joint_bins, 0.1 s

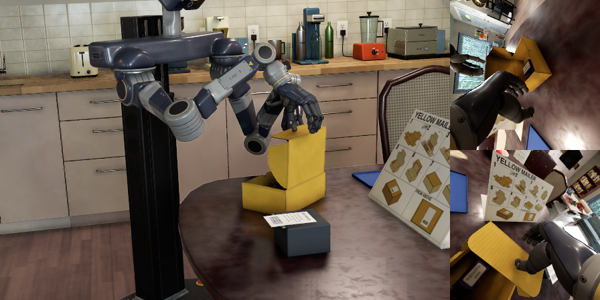R joints 11 81 -60 86 46 -94 46, 556 9 992, 3 1 -100, 97 23 3, 47, tips 15 16 124, 21 78 125, 4 77 125, -12 79 121, -28 80 109. L joints 72 28 -57 128 60 -97 -64, 402 205 884, 48 11 -87, -23 97 0, 37, tips 15 -20 124, 21 -72 125, 4 -73 125, -13 -73 121, -28 -75 110. Torso joints 485. Base. Camera 1571 -1430 1368, -66 71 -24, 74 67 -4

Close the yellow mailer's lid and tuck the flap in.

133 121 122 143 117 130 136 123 128 128 128 128 128 128 128 128 128 128 128 128 128 128 128 128 128 128 128 128 128 128 100 128 128 128 128 128 128 128 128 128 128 128 128 128 128 128 128 128 128 128
